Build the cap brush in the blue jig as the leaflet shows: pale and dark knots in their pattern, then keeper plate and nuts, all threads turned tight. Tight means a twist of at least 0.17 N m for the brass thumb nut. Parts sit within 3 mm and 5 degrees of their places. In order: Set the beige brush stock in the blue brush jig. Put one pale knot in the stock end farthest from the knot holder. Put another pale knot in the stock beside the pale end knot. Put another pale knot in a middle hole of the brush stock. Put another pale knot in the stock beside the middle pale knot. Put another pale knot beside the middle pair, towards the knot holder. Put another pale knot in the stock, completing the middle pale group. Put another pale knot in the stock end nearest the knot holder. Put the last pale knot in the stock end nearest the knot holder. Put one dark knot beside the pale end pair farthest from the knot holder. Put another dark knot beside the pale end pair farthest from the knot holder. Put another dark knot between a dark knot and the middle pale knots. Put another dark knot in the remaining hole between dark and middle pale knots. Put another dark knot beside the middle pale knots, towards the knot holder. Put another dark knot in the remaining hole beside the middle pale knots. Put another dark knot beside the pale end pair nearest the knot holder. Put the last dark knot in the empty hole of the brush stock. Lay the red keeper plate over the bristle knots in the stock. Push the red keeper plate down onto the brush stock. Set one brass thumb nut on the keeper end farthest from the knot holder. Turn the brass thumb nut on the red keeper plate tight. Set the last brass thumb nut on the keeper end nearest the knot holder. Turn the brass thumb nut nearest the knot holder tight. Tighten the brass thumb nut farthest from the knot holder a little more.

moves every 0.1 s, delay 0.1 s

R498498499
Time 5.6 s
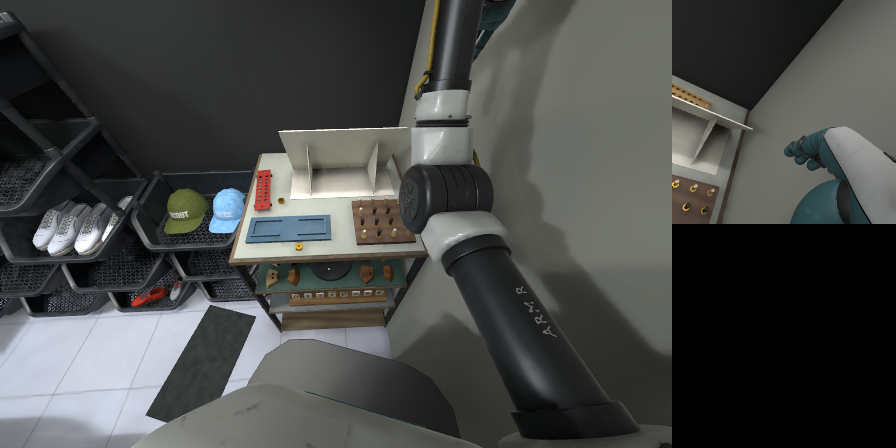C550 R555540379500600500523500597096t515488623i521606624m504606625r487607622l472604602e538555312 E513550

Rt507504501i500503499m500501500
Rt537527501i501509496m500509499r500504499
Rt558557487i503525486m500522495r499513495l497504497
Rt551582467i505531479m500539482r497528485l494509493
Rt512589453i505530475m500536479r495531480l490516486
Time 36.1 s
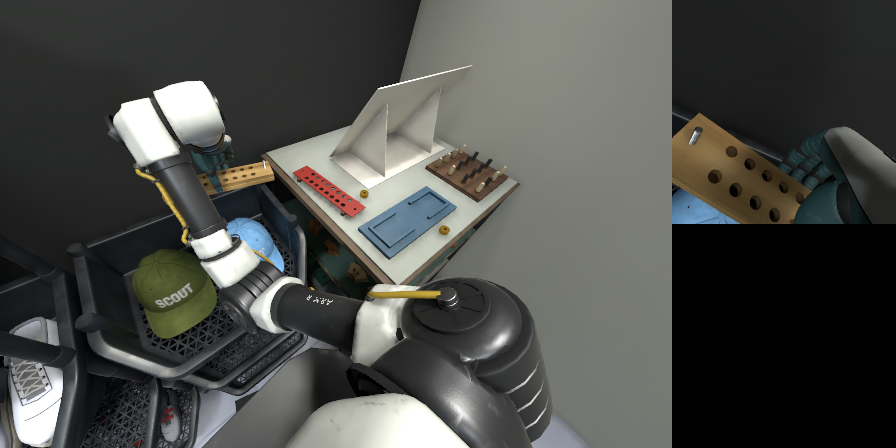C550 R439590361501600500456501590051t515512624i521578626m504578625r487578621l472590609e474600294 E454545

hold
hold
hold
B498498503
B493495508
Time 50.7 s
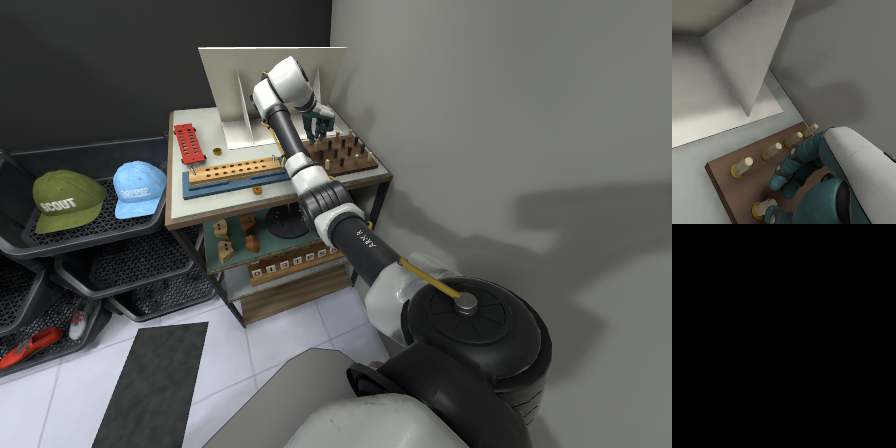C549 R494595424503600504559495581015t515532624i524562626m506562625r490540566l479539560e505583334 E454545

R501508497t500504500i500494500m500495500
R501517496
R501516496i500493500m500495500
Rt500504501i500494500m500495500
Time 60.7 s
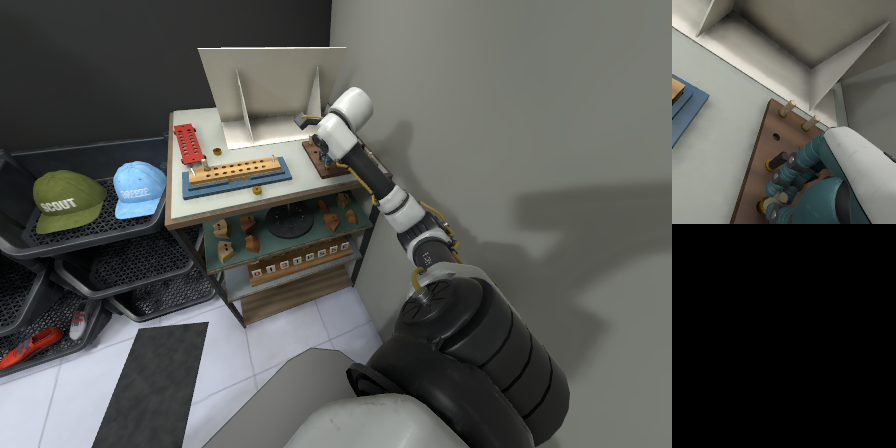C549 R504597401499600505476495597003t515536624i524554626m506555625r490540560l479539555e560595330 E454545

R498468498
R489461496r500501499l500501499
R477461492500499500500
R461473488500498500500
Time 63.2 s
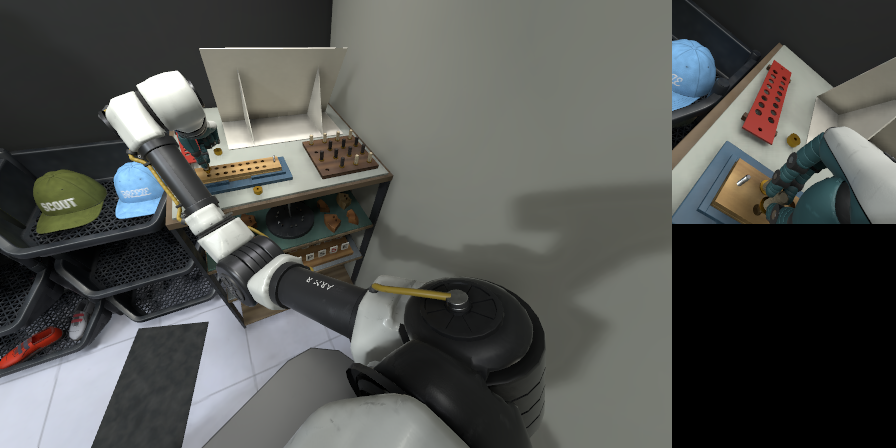C549 R425591378498600505461494592003t515536624i524554626m506555625r490542558l478541552e474592303 E454545

R500502498
R500504498500499500500
R500504498
R500504498
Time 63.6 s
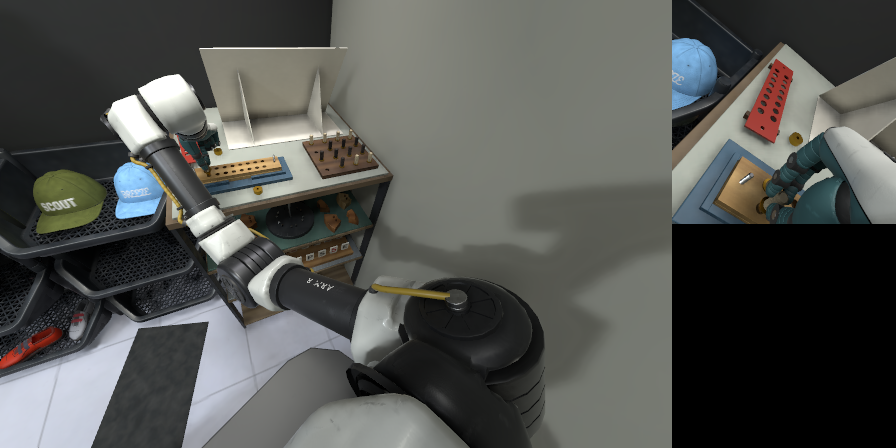C549 R425593378498600505460495591003t515536624i524554626m506555625r490542558l478541552e475593303 E454545

R500504499
R500504499
R500504499
R500503498t502508498i499495498m500496499r500501500
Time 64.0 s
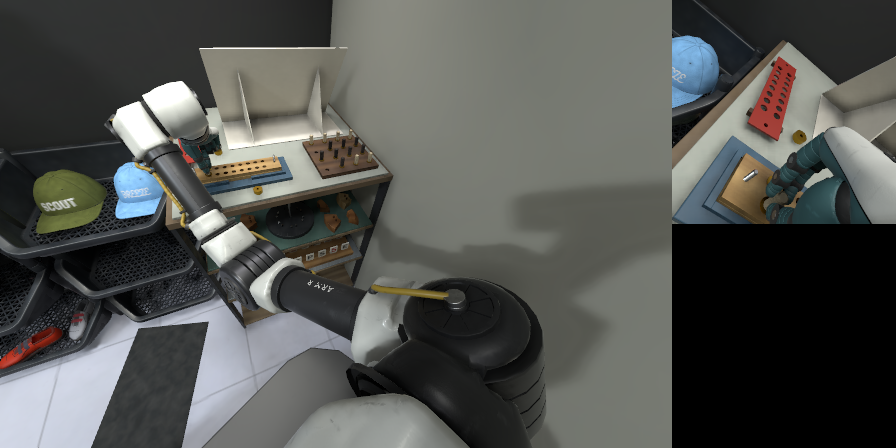C549 R425595378498600505460495591003t515536624i524554626m506555625r490542558l478541552e476594302 E454545

hold
hold
hold
hold
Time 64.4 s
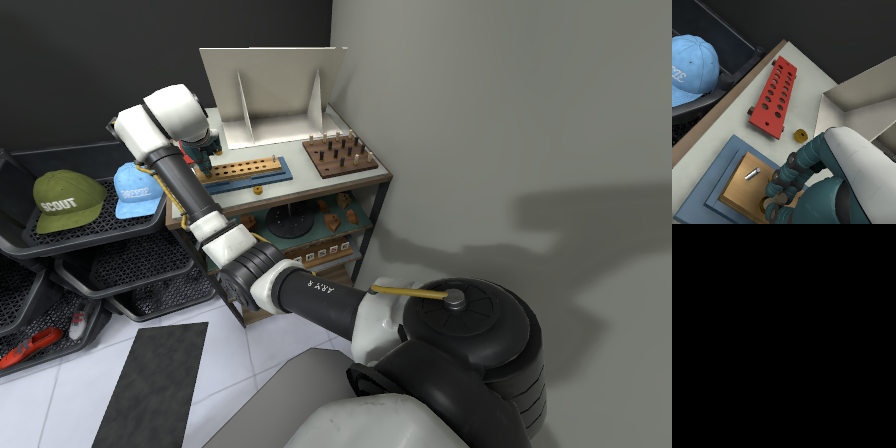C549 R425596378498600505460494591003t515536625i524553626m507555626r490542558l478541552e476595302 E454545

Rt501507498i499496499m500497499
Rt500503499i500499499m500499499
Rt500499500i500501500m500501500
Rt500497500i500503500m500503500
Rt500495500i500505500m500505500
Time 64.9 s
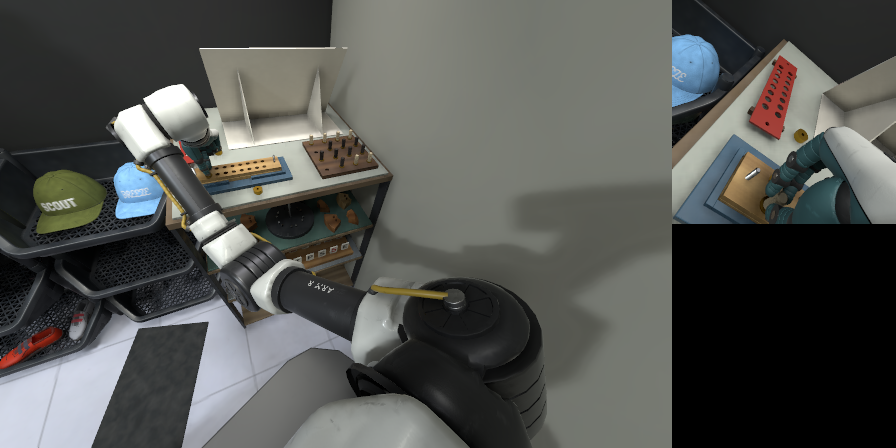C549 R425596378498600505460495591005t515535625i525554626m507556626r490542558l478541552e476595302 E454545

Rt500493500i500511500m500508500r500500502l500499502
Rt500497500i499508500r500500504
Ri499504500m499506500r500498506l501499505
R500496499t500502500m499504500r500499504l501499504
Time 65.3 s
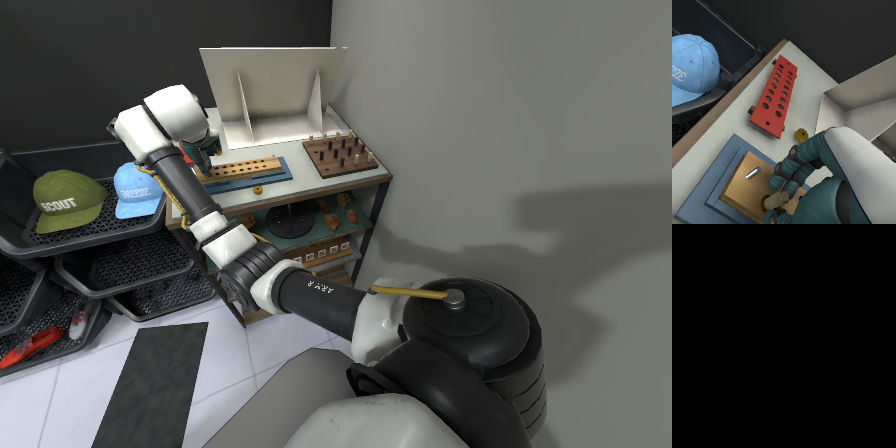C549 R425596378498600505460495592019t515529625i524564626m507562625r490542560l478540554e476595302 E454545

R500486499l500500503
R502475501m500501500r500500502l500500502
R512470509501503500500m501498500l500500502
R524474520500506500500
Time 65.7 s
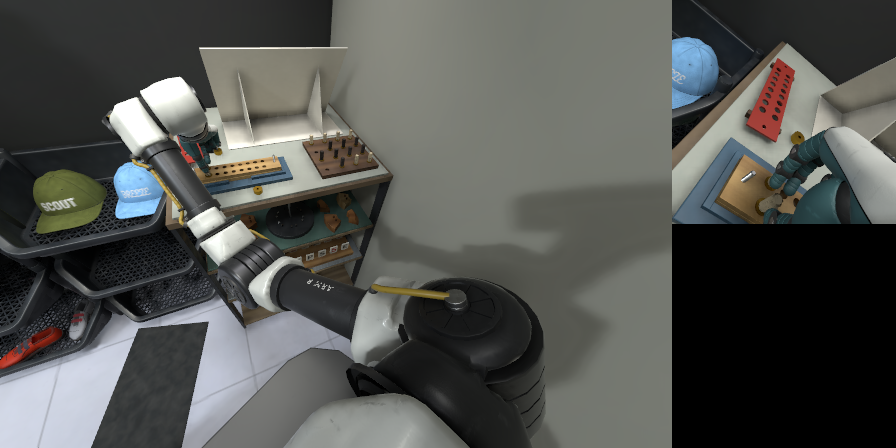C549 R426590378498600505460494592018t515531625i523563626m506565625r490541564l478539558e475591305 E454545

R535485530500508500500r500499501
R541494535500509500500m500499500r500499501
R543499536500510500500
R543500536500510500500
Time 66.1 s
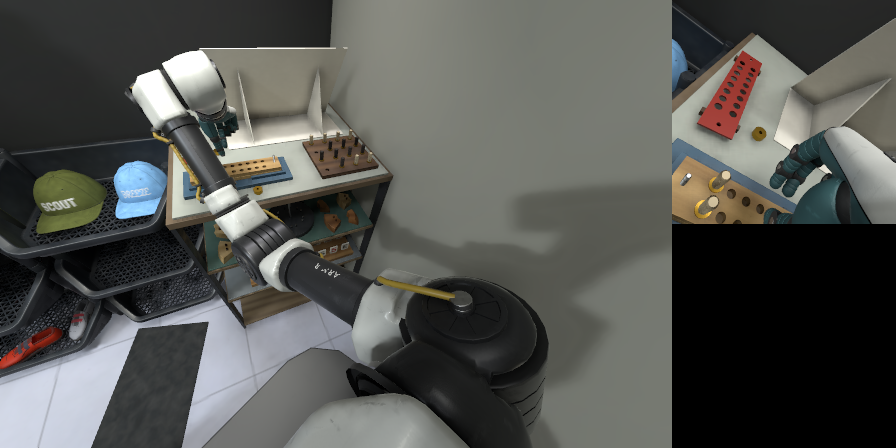C549 R440586390499600505471495595017t515531625i523563626m507563625r490540566l478539559e483590316 E454545

R542500535500510500500
R543500536501510500500
R542499536501510500500
R542500536500510500500
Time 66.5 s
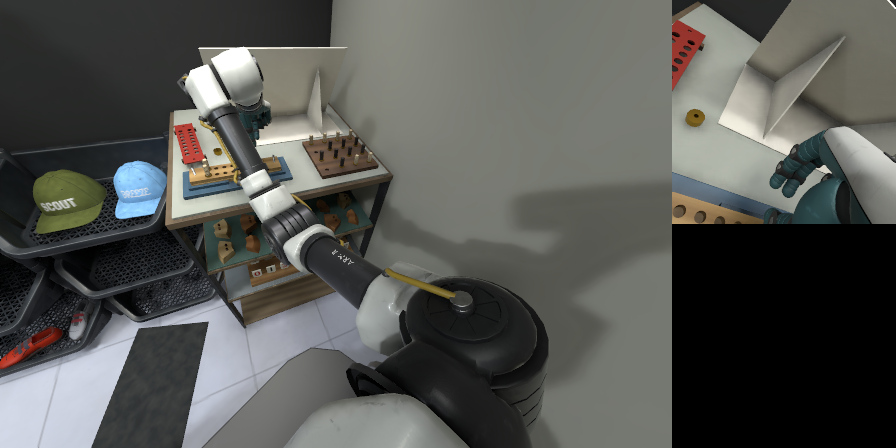C549 R456586405500600505484495599017t515531625i523563626m507563625r490540566l478539559e493588325 E454545

R542500536500510500500
R543500536500510500500
R542499536501509500500
R542500535501509500500
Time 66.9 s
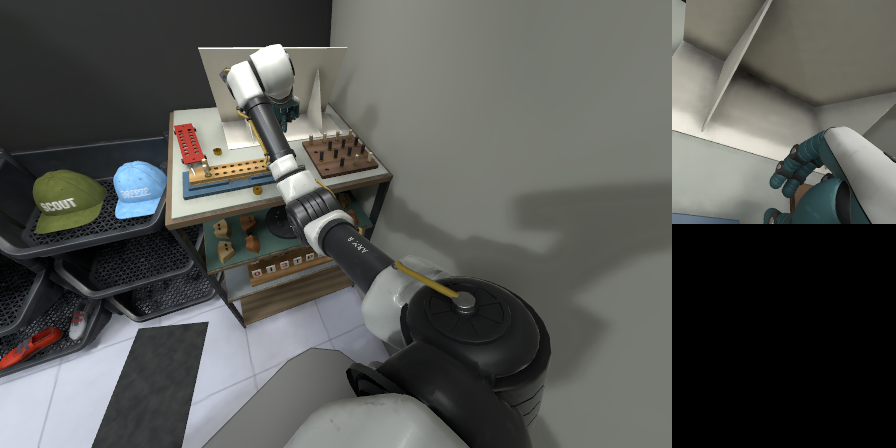C549 R473587420500600505498495600017t515531625i523563626m507563625r490540566l478539559e502583333 E454545

R540504533501509500500
R536508530501509500500
R525514520500506500500
R512516509
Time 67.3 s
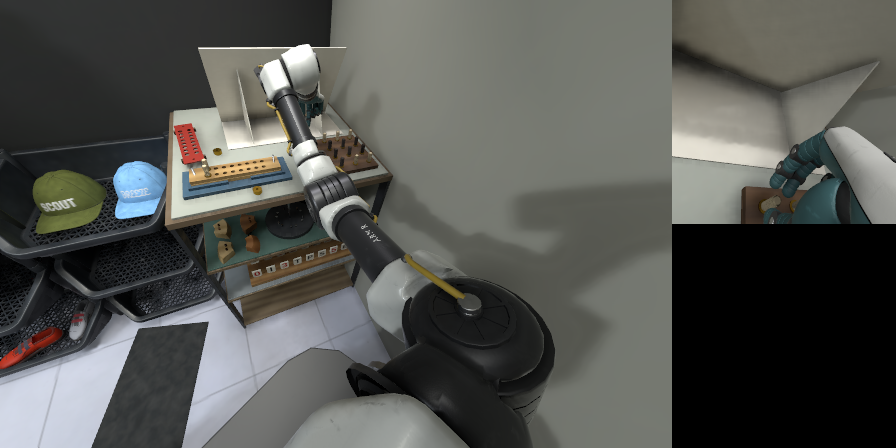C549 R488590434501600505510495599017t515531625i523563626m507563625r490540566l478539559e509578338 E454545

R503513501
hold
R500498498501500500500
R500497498
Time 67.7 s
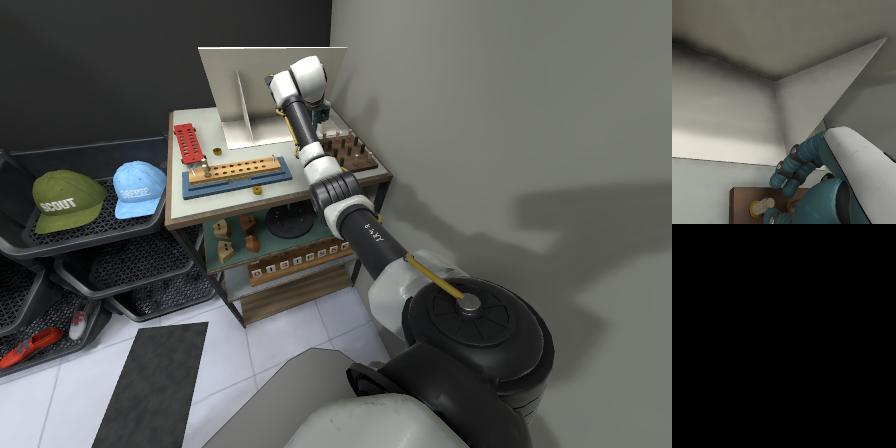C549 R490595435501600505511495599017t515531625i523563626m507563625r490540566l478539559e510580338 E454545

hold
R499503497t500506500i500494500m500495500
R499512497
R498516496t500506500i500494500m500495500
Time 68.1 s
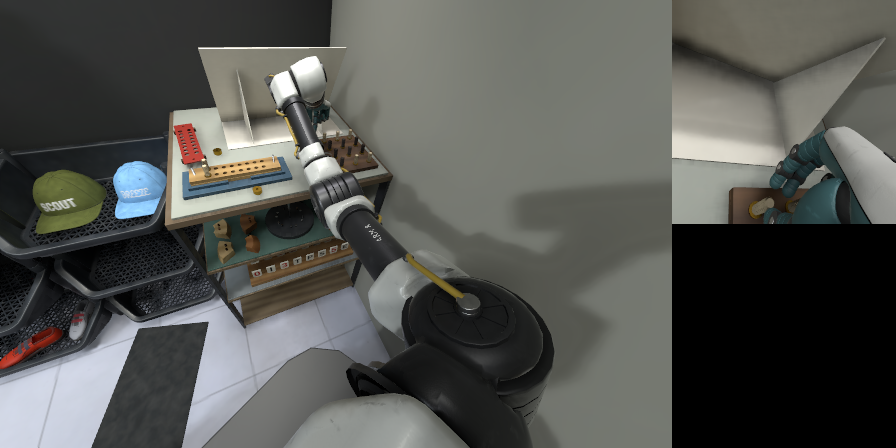C549 R490596435501600505511495599012t515534625i524560626m507560625r490540566l478539559e510581337 E454545

R499510497t500506500i500494500m500495500
Rt500501499i500499499m500498500
Rt500505498i500497499m500499499
Rt501508497i499497498m499498498r500500497l501500497
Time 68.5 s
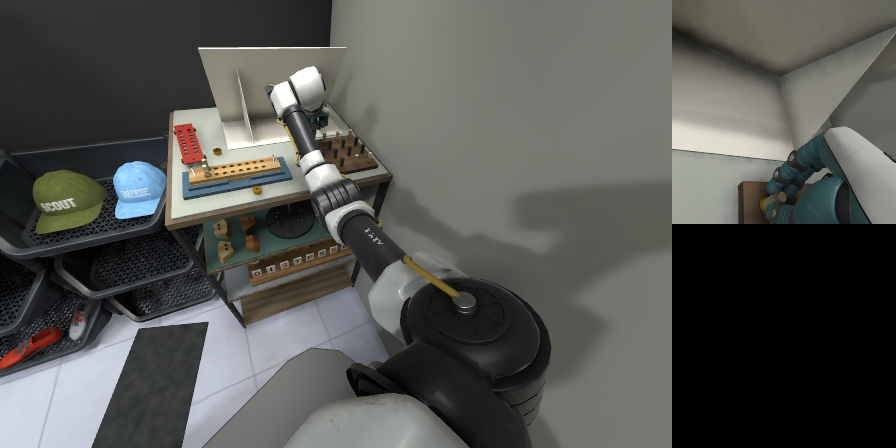C549 R489600435500600505511495599006t515536625i524556626m507557626r490540566l478539559e510583337 E454545

hold
Ri499496499m500497499r500500497
R500497498r500500497l500500498
R500495499l500500498
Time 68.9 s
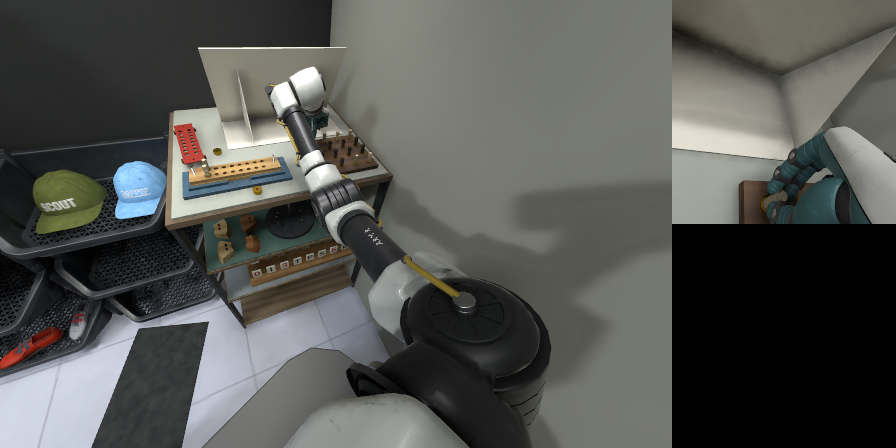C549 R489600435501600505511495599004t515538624i524556626m506557625r490540563l479539556e510583337 E454545

R500492499r500500497l500500498
R500489498r500501497l501501498
R501486498
R501481498
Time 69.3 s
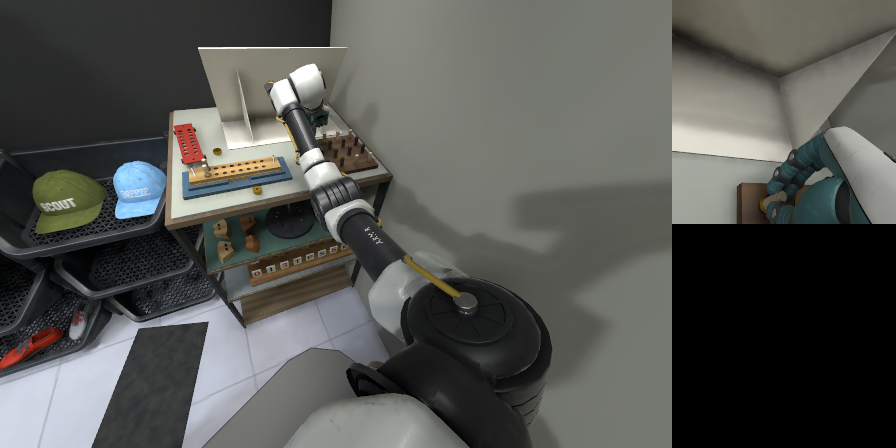C549 R489597434501600505511495599004t515538624i524556626m507557625r490540559l479540554e510581337 E454545

R500473498r500501499l500501499
R496465495
R489459489500497500500
R478464479500494500500i499496498r500501499
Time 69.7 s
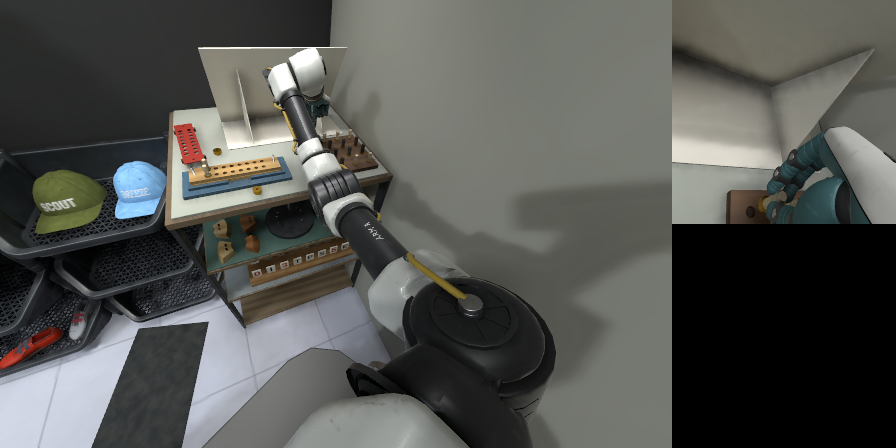C549 R488587434500600505510495599004t515538624i524556626m507557625r490541558l479541553e507575338 E454545

R467478469500490499500
R459493463500488499500
R456498461500488500500
R456498461500488500500
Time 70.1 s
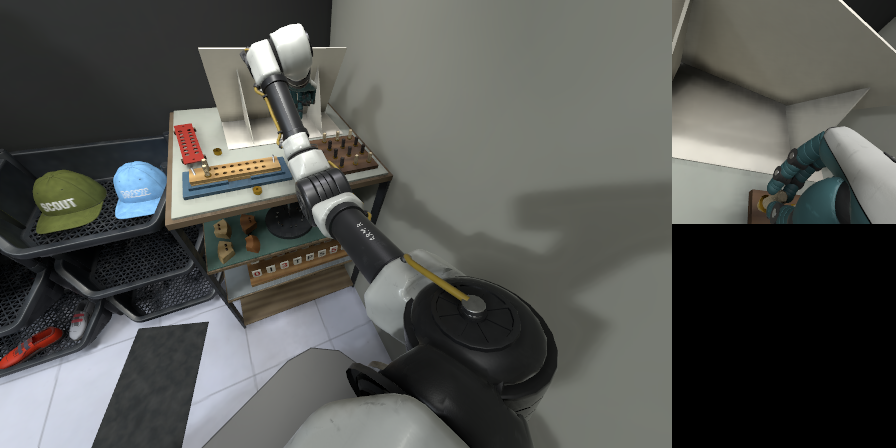C549 R475580422501600506497494600004t515538624i524556625m507557625r490542558l479541553e500580334 E454545

R456498462500488500500
R456499462500487500500
R456499461499487500500
R456499460499487500500
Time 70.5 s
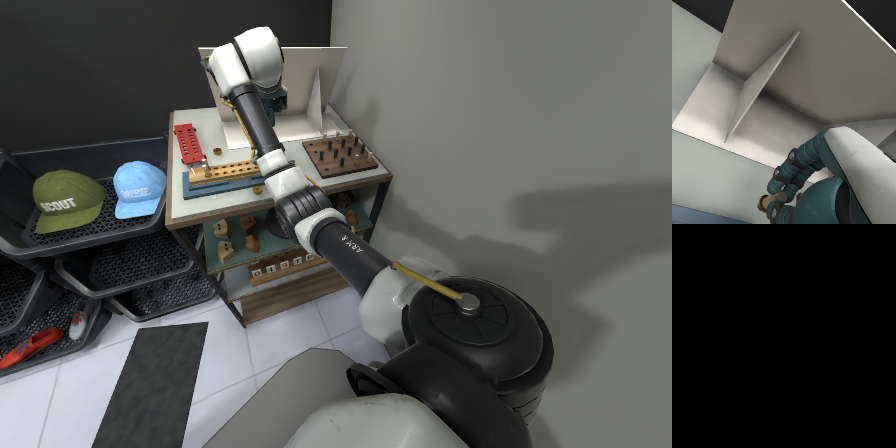C549 R458580408500600506480494598004t515538624i524556625m507557625r490542558l479541552e491584326 E454545

R456498461500488500500
R460503464500489500500
R467514471500491500500
R478524480500494500500
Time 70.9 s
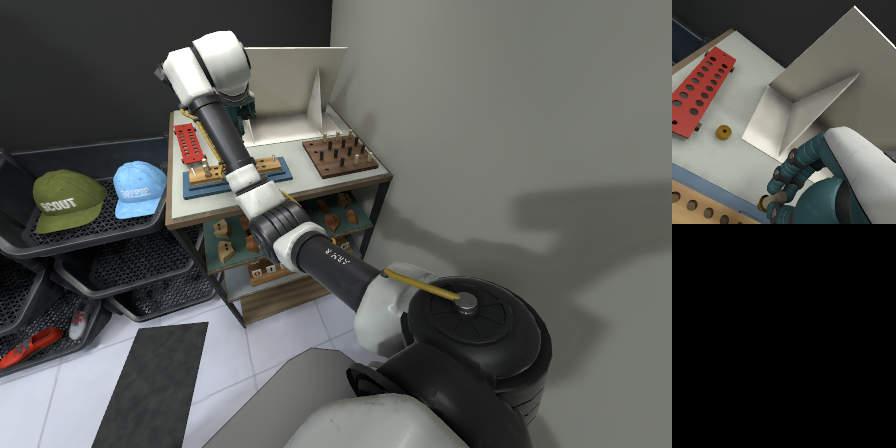C549 R443580395499600506466494594004t515538624i524556625m507557625r490542558l479541552e483586319 E454545

R490527490500497500500
R497519496
R500510499
hold
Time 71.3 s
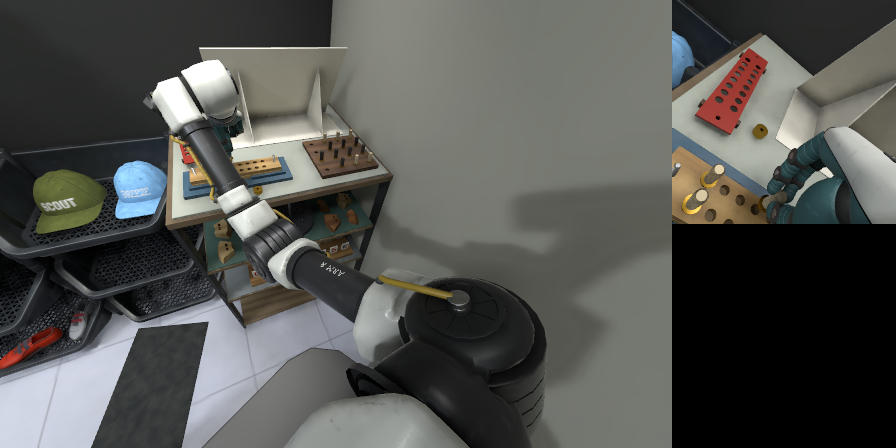C549 R437591390499600505461495592004t515538624i524556625m507557625r490542558l479541552e483593313 E454545

hold
hold
R501499498
R500500498501500498500
R500502498
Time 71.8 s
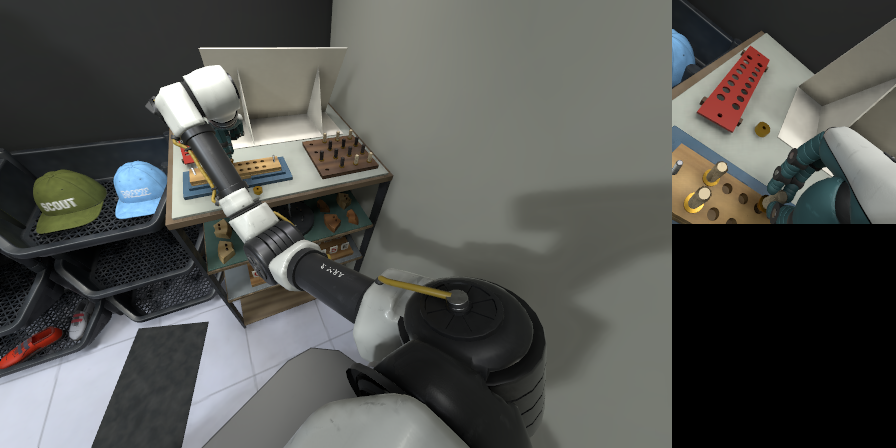C549 R437591390499600506461495592004t515538624i524556625m507557625r490542558l479541552e483593313 E454545

R499503498501499498500
R500504498
R500504498
R500504498
